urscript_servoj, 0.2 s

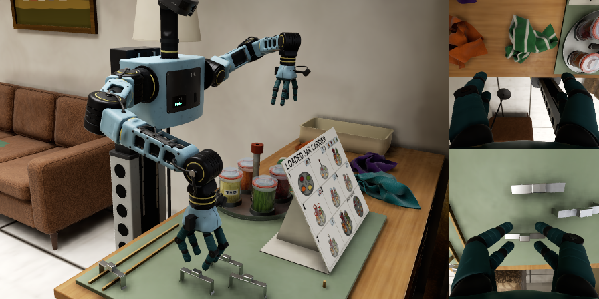R joints 85 63 -100 67 94 -76 6, 515 -475 83, -1 0 -100, 100 -4 -1, 34, tips 19 -25 131, 19 25 131, -19 25 131, -19 -25 131. L joints 165 75 -144 121 113 -99 130, 363 324 310, 0 0 -100, 0 -100 0, 112, tips 19 66 131, 19 -66 131, -19 -66 131, -19 66 131. Torso joints 706. Base. Camera 973 -1160 611, -48 82 -31, 86 52 3
servoj([1.4863, 1.0999, -1.7478, 1.1733, 1.6344, -1.3268, 0.1057]) # right
rq_move(178) # right
set_thumb([0.019, -0.025, 0.131]) # right
set_index([0.019, 0.025, 0.131]) # right
set_middle([-0.019, 0.025, 0.131]) # right
set_ring([-0.019, -0.025, 0.131]) # right
servoj([2.8790, 1.3048, -2.5171, 2.1201, 1.9781, -1.7233, 2.2683]) # left
rq_move(0) # left
set_thumb([0.019, 0.066, 0.131]) # left
set_index([0.019, -0.066, 0.131]) # left
set_middle([-0.019, -0.066, 0.131]) # left
set_ring([-0.019, 0.066, 0.131]) # left
set_torso([0.706])
set_base([0.000, 0.000, 0.0000])

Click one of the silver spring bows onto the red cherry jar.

servoj([1.4458, 1.0804, -1.7507, 1.1471, 1.6362, -1.2885, 0.1036]) # right
set_ring([-0.019, -0.026, 0.131]) # right
set_base([0.000, 0.000, -0.0001])
